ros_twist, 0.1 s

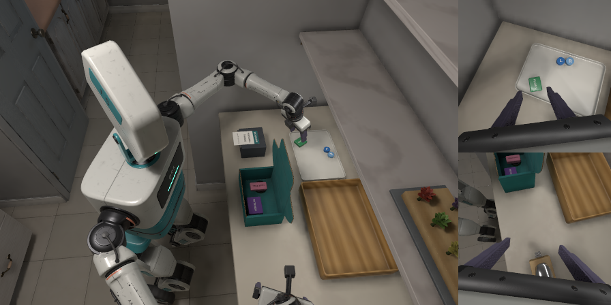R 544 -227 142, 3 36 -93, 100 -7 0, 128. L 544 463 90, 23 26 -94, 73 -68 -1, 64. Base. Camera 427 -440 1089, -13 58 -80, 97 23 1

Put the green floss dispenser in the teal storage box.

right_twist: {linear: {x: 0.000, y: 0.000, z: 0.000}, angular: {x: 0.00, y: 0.00, z: 0.00}}
right_gripper: {position: 0.128}
left_twist: {linear: {x: 0.045, y: 0.044, z: -0.089}, angular: {x: 0.00, y: 0.01, z: 0.07}}
left_gripper: {position: 0.064}
cmd_vel: {linear: {x: 0.000, y: 0.000}, angular: {z: 0.00}}
